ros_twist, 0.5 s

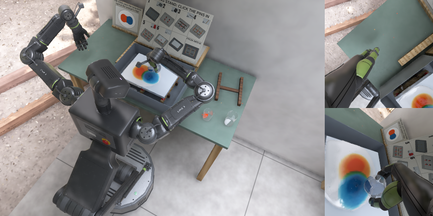R 450 -27 959, 17 -15 -97, 64 77 -1, 47, tips 16 13 125, 24 75 125, 7 75 125, -10 43 56, -22 42 51. L 389 343 1012, 9 -78 -61, -14 -62 77, 28, tips 56 -103 74, 27 -143 97, 4 -150 106, -17 -145 98, -40 -123 85. Base. Camera -415 -460 2002, 51 21 -84, 46 -89 6

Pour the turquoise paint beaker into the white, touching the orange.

right_twist: {linear: {x: -0.014, y: -0.096, z: 0.004}, angular: {x: 0.47, y: 0.48, z: -0.11}}
right_gripper: {position: 0.032}
right_thumb: {thumb_x: 0.000, thumb_y: 0.000, thumb_z: 0.000}
right_index: {index_x: 0.000, index_y: 0.000, index_z: 0.000}
right_middle: {middle_x: 0.000, middle_y: 0.000, middle_z: 0.000}
right_ring: {ring_x: 0.000, ring_y: 0.000, ring_z: 0.000}
right_little: {little_x: 0.000, little_y: 0.000, little_z: 0.000}
left_twist: {linear: {x: 0.000, y: 0.000, z: 0.000}, angular: {x: 0.00, y: 0.00, z: 0.00}}
left_gripper: {position: 0.028}
left_thumb: {thumb_x: 0.000, thumb_y: 0.000, thumb_z: 0.000}
left_index: {index_x: 0.000, index_y: 0.000, index_z: 0.000}
left_middle: {middle_x: 0.000, middle_y: 0.000, middle_z: 0.000}
left_ring: {ring_x: 0.000, ring_y: 0.000, ring_z: 0.000}
left_little: {little_x: 0.000, little_y: 0.000, little_z: 0.000}
cmd_vel: {linear: {x: 0.000, y: 0.000}, angular: {z: 0.000}}
